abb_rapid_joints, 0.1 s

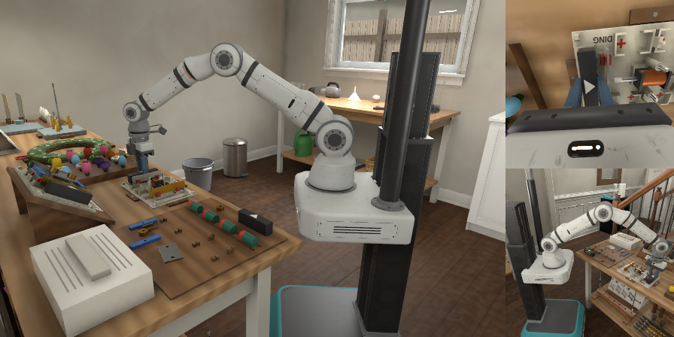R joints 9 51 72 0 57 -54, 718 -100 33, 0 0 -100, -71 70 0, 25. Torso joints 406. Base. Camera 257 1040 459, 5 -94 -33, -100 -6 0
MoveAbsJ [8.6,51.3,72.1,0.1,56.7,-54.1], vmax, fine, tool0;
g_MoveTo 24.7;
Set_torso [405.6];
Set_base [0.0,0.0,0.0];

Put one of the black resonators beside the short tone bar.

MoveAbsJ [8.6,51.2,72.3,0.1,56.5,-54.1], vmax, fine, tool0;
g_MoveTo 34.7;
Set_base [0.2,0.0,0.0];
